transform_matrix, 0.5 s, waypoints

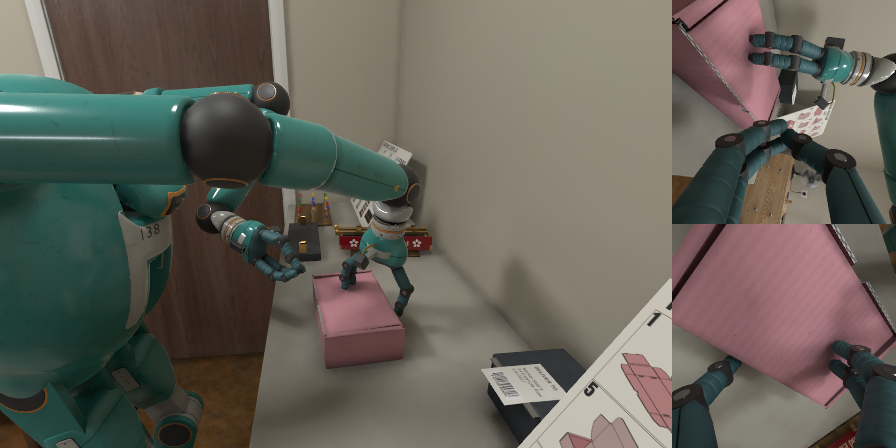R 549 -57 65, -11 19 -98, -74 64 21, 98, tips 0 -56 145, 12 60 146, -12 58 146. L 399 -55 133, 75 -61 -26, 20 -17 97, 0, tips 0 5 144, 12 -5 146, -12 -4 146. Base. Camera 430 -646 425, 8 94 -33, 100 -9 -2
right matrix: -0.666 -0.737 -0.112 0.549 -0.743 0.642 0.191 -0.057 -0.069 0.210 -0.975 0.065; gripper: 0.098; thumb: 0.000 -0.056 0.145; index: 0.012 0.060 0.146; middle: -0.012 0.058 0.146
left matrix: 0.633 0.200 0.748 0.399 0.774 -0.169 -0.610 -0.055 0.005 0.965 -0.261 0.133; gripper: 0.000; thumb: 0.000 0.005 0.144; index: 0.012 -0.005 0.146; middle: -0.012 -0.004 0.146
base: 0.000 0.000 0.000

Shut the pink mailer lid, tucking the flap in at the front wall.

right matrix: -0.657 -0.746 -0.105 0.548 -0.751 0.637 0.173 -0.060 -0.062 0.192 -0.979 0.085; gripper: 0.094; thumb: 0.000 -0.057 0.145; index: 0.012 0.053 0.148; middle: -0.012 0.056 0.147
left matrix: 0.633 0.200 0.747 0.399 0.774 -0.169 -0.611 -0.055 0.004 0.965 -0.262 0.132; thumb: 0.000 0.004 0.144; index: 0.012 -0.003 0.145; middle: -0.012 -0.003 0.146
